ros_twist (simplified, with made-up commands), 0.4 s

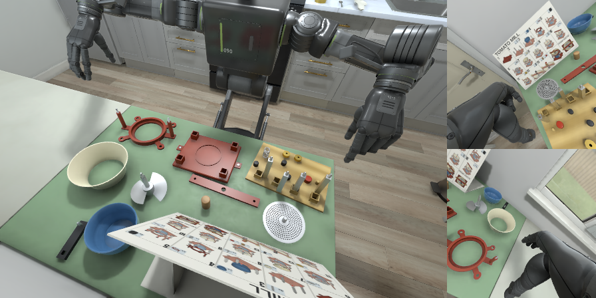R 412 -373 232, 0 0 -100, 100 -1 0, 96, tips 15 -12 123, 21 106 124, 4 106 125, -13 107 122, -28 104 102. L 475 383 215, -1 0 -100, -100 7 1, 44, tips 15 -4 125, 15 -83 126, 6 -44 74, -10 -40 66, -22 -39 60. Base. Camera 866 191 562, -62 -19 -76, -32 95 3

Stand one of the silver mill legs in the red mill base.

right_twist: {linear: {x: 0.000, y: 0.000, z: 0.000}, angular: {x: 0.00, y: 0.00, z: 0.00}}
right_gripper: {position: 0.096}
right_thumb: {thumb_x: 0.000, thumb_y: 0.000, thumb_z: 0.000}
right_index: {index_x: 0.000, index_y: 0.000, index_z: 0.000}
right_middle: {middle_x: 0.000, middle_y: 0.000, middle_z: 0.000}
right_ring: {ring_x: 0.000, ring_y: 0.000, ring_z: 0.000}
right_little: {little_x: 0.000, little_y: 0.000, little_z: 0.000}
left_twist: {linear: {x: 0.017, y: 0.001, z: -0.163}, angular: {x: 0.01, y: -0.02, z: -0.18}}
left_gripper: {position: 0.025}
left_thumb: {thumb_x: 0.000, thumb_y: -0.027, thumb_z: 0.000}
left_index: {index_x: 0.000, index_y: 0.016, index_z: 0.000}
left_middle: {middle_x: 0.000, middle_y: 0.000, middle_z: 0.000}
left_ring: {ring_x: 0.000, ring_y: 0.000, ring_z: 0.000}
left_little: {little_x: 0.000, little_y: 0.000, little_z: 0.000}
cmd_vel: {linear: {x: 0.000, y: 0.000}, angular: {z: 0.000}}
